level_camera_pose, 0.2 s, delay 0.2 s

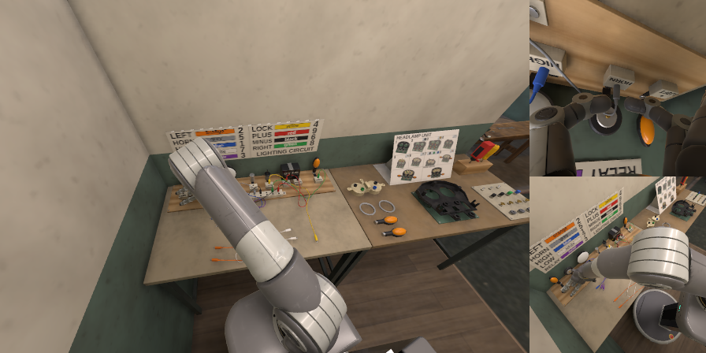R -341 816 709, -32 79 52, -86 -1 -51, 17, tips 0 -21 157, 30 125 157, 0 19 160, -30 123 159. Base. Camera 889, 0 71 71, 100 0 0
R415704427468579552414499449017t500500500i500500500m500500500r500500500 B500500500

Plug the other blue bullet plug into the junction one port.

R422700416475588541410495457017m500501500r500503497
